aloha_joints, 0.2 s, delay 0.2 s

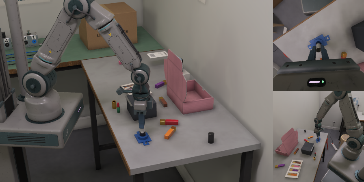R joints 6 27 4 121 -3 32 0, 479 -20 70, -1 0 -100, 0 100 0, 17. Torso joints 498. Base. Camera 690 -1487 941, -14 89 -44, 99 14 -4
[0.111, 0.469, 0.074, 2.119, -0.060, 0.565, 0.004, 0.16, 0.498, 0.000, 0.000, 0.000]

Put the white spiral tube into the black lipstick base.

[0.114, 0.482, 0.075, 2.122, -0.059, 0.544, 0.001, 0.11, 0.498, 0.000, 0.000, 0.000]
